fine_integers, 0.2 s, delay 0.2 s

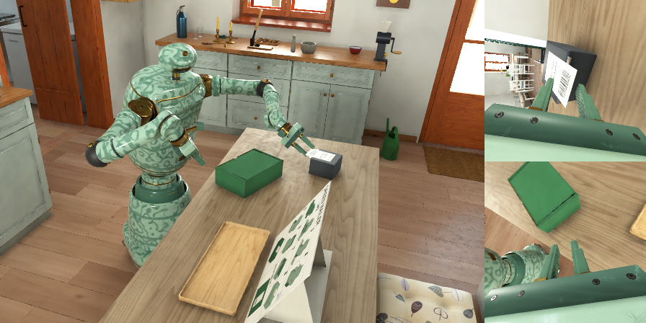R 497 -332 183, 26 53 -81, 81 -58 -12, 22. L 739 162 86, 86 1 -51, -51 0 -86, 40. Base. Camera 1263 -1426 893, -42 78 -47, 87 49 4
49713,-33235,18306,-23946,-11720,-6882,2160,73934,16243,8565,-15938,15830,-8954,4000,0,0,0

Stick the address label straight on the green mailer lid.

49701,-33200,18243,-23914,-11659,-6799,0,73909,16285,8493,-15938,15831,-8955,0,-10,12,1
